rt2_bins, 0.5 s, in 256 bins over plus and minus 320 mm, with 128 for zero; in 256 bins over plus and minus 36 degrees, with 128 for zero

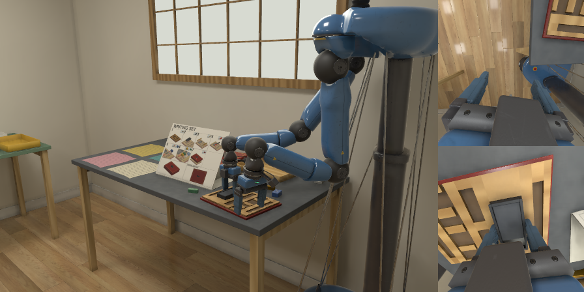R 527 66 35, -1 0 -100, 93 -37 -1, 58. L 305 377 124, 14 -8 -99, -47 -88 1, 94. Base. Camera -161 1503 654, 45 -86 -25, -89 -46 -2

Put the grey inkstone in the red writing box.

0 128 128 126 128 128 128 125 128 128 128 128 128 128 0 128 128 128
